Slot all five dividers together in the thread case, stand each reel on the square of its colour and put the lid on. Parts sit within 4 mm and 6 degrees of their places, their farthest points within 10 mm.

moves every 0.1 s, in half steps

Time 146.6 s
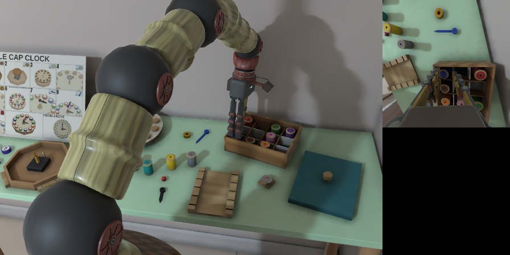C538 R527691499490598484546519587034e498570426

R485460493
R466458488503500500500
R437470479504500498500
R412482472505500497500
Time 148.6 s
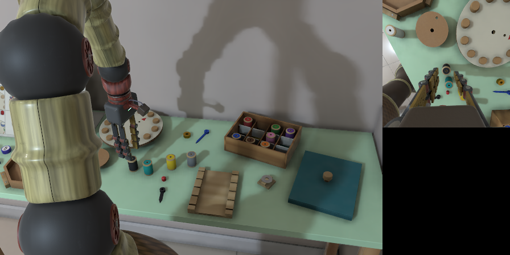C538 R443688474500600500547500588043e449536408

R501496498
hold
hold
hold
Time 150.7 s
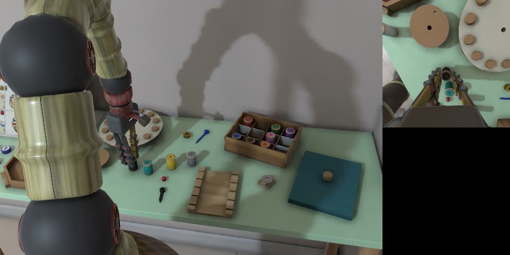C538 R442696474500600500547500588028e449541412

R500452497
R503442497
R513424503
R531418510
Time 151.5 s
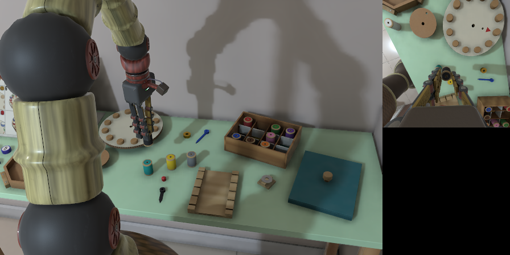C538 R459675480500600500545500589028e459531406

R599504534
R598504531501498498500
R597500533
R597500533501498498500
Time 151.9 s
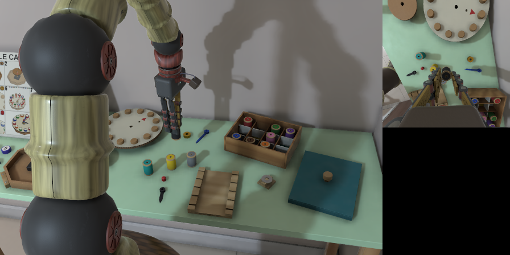C538 R480676488499600500544501590028e469536411

R599502534500496497500
R600502533
R599502534501498498500
R597502533503498500500
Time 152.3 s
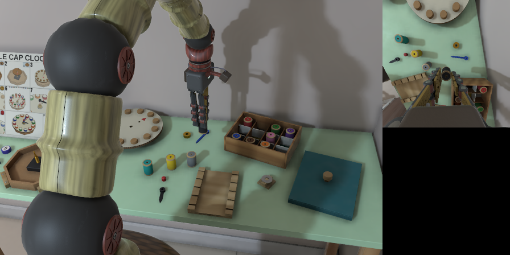C538 R501677496500600499542501591028e480544416

R597500533501496498500
R597500533
R590502529501498498500
R579502526
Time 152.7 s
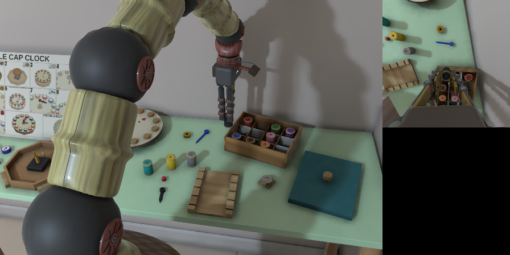C538 R522679504500600499540501592028e491553420

R559498520501498498500
R540498512
R519496505
hold
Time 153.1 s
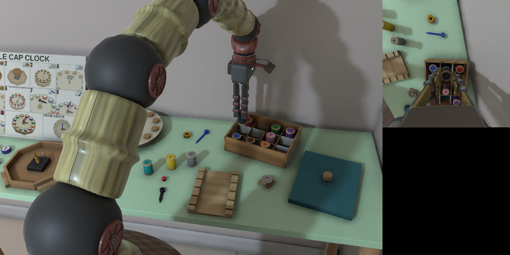C538 R531679508500600499539501592028e496559422

hold
R500496497
R500500497
R500510497
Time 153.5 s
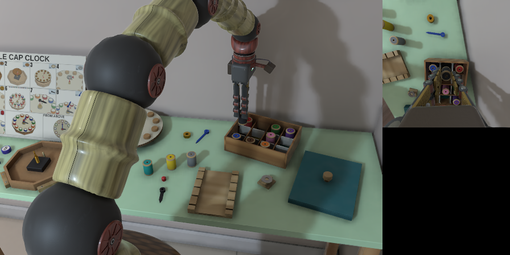C538 R531679508501600499539500592028e496559422

R498520499
R498534499
R501542498
R500548497
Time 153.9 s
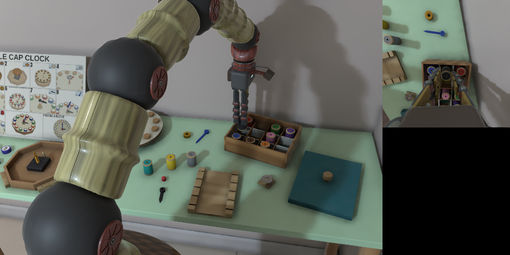C538 R531686508500600499539501592028e496564423

R500544497
R498534496
R500518497501500498510
R500506497500500500506
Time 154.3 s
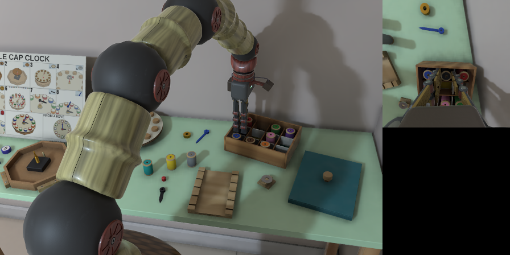C538 R531695508501600499539500592028e497568425

R500500497
hold
hold
hold
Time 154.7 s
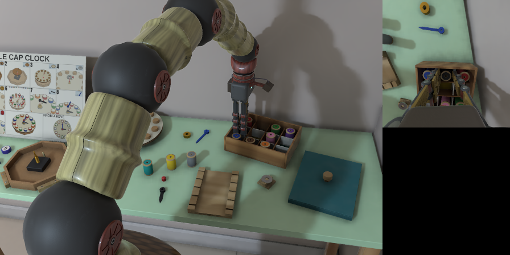C538 R531695508500600499539501592034e497569425

hold
hold
R500486497
R500476497
R501466498
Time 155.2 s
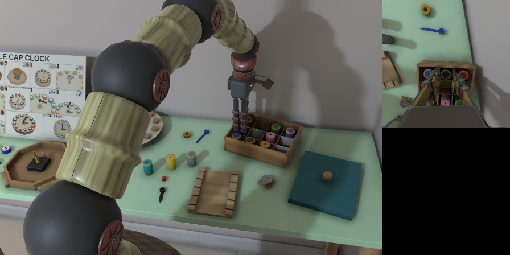C538 R531692508501600499539501592034e497568425

R498464496500500500509
R483460489
R465458479
R440470463500502500500
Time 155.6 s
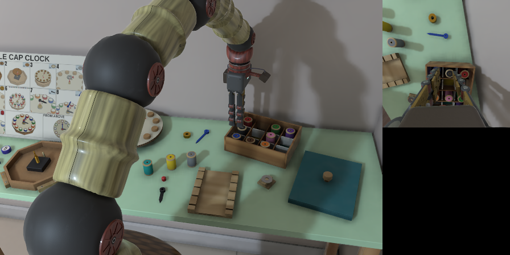C538 R527684505501600500539500592038e494560422

R416486452500504500500
R402500443500504500500
R402502446500504500500
R403504444499504502500
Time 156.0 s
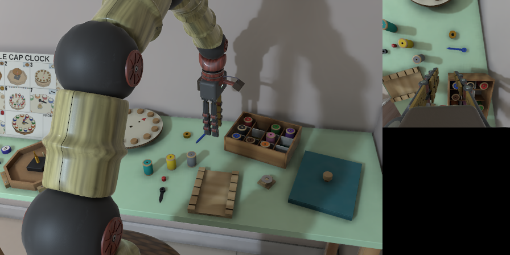C538 R506685494501600500542499591043e484548417

R405504443500504503500
R405506443500504503500
R406504444499504502500
R411504448499504502500
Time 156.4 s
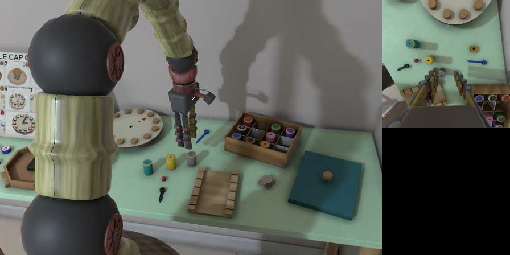C538 R488686483501600500545499590043e473540412

R420504453499504502500
R438502462
R459500474500502503500
R482498488
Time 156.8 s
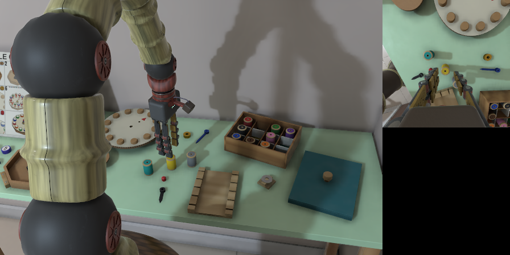C538 R473687475500600501547499588043e466536409

hold
hold
hold
hold
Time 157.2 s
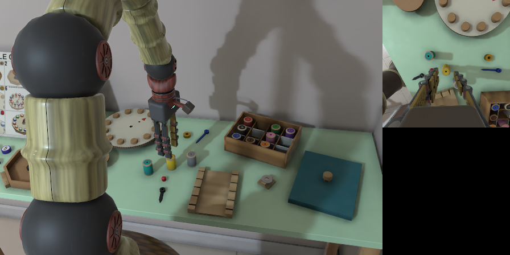C538 R473688475500600500547500588043e466536409

R500510497
R500524497
R501534496
R501532498500500500460
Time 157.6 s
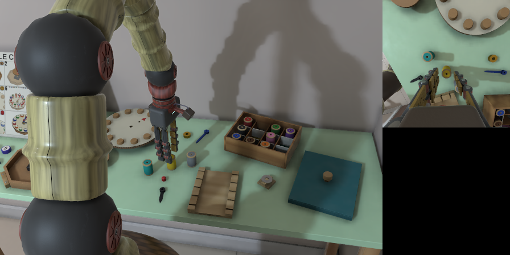C538 R473694475500600500547500588043e466540411

R501522498501500498460
R500510497501500498460
R500500497
hold
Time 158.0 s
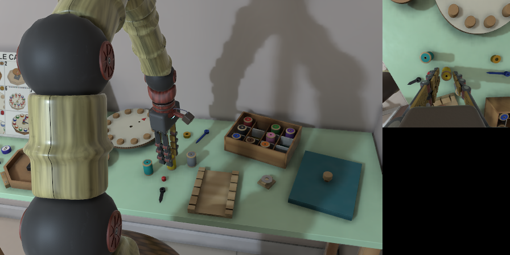C538 R473696475500600500547500588034e466542412

R503498497500500500462
hold
hold
R501498498
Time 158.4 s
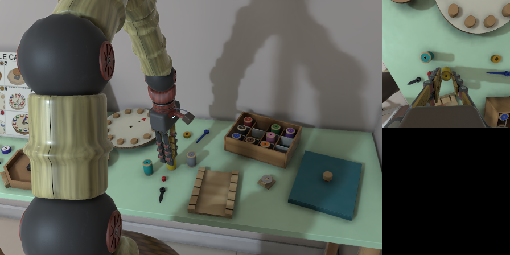C538 R473696475500600500547500588028e466542413

hold
hold
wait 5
R501484498
R501468498
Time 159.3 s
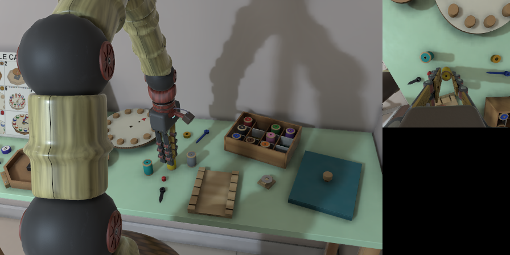C538 R473696475501600500547500588028e466542412

R501450498
R503440497
R517424504
R536420509
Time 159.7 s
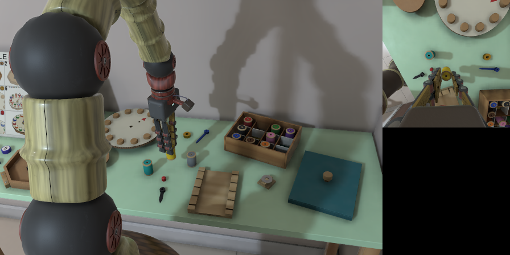C538 R474683475501600500547499588028e466534407

R565438522
R586468531
R597492536
R599500537
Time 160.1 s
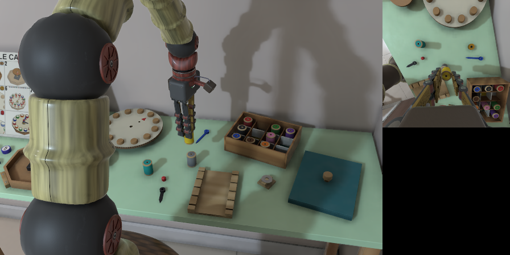C538 R491675482500600500547500588028e474534407

R599502534
R599502534501500498500
R599504534
R597502536
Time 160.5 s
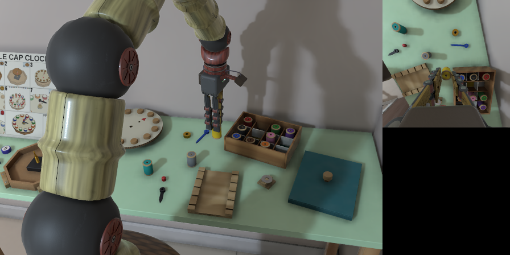C538 R512677490500600499547501588028e486542412

R597502536
R597502536
R591504531
R581502527
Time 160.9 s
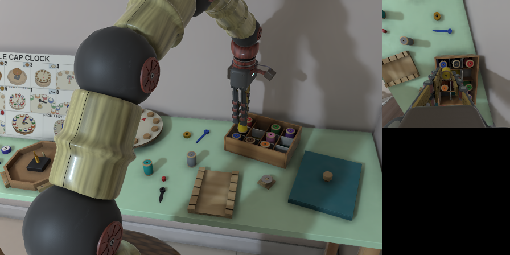C538 R533678498500600499547501588028e496552417

R560500521
R541498513
R519498505
hold
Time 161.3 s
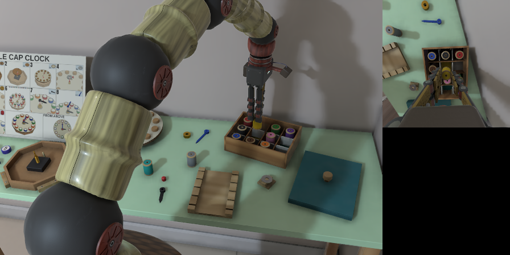C538 R543679502500600500547500588028e501558418

hold
hold
hold
hold
hold
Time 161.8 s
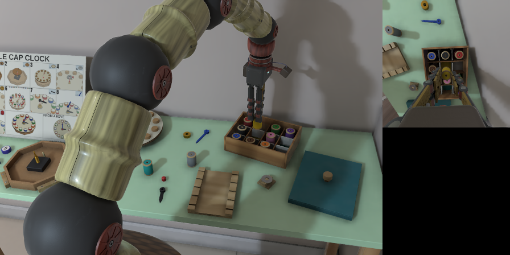C538 R542679502500600500547500588028e501558418

R497496497
hold
hold
hold
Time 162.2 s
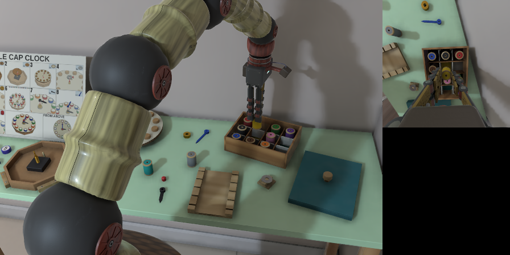C538 R542679502500600500547500588028e501558418

R500510497
R498522499
R498536499
R500542500
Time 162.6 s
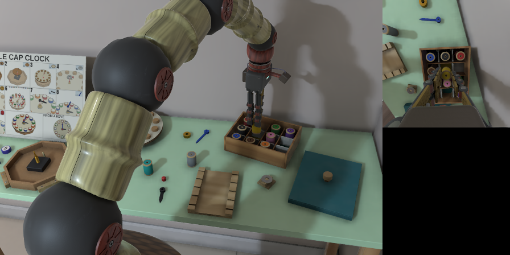C538 R542685502500600499547500588028e502561420

R500546497
R500542497
R500532497
R498522496500500500510
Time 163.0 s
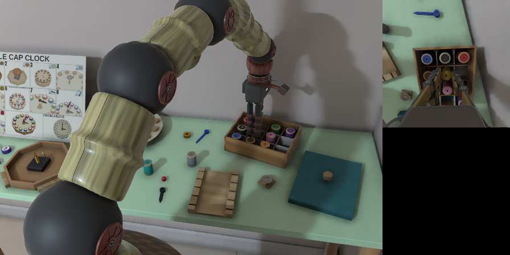C538 R542694502500600500547500588028e503567422

R498506499500500500505
R497504497
hold
hold
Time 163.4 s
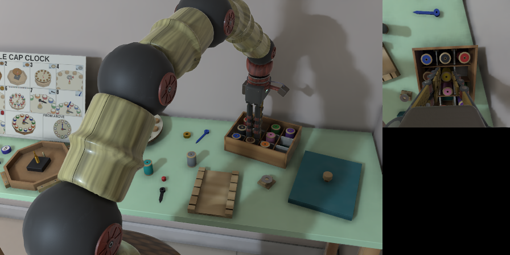C538 R542695502500600499547501588033e503568422

hold
hold
hold
R500496497
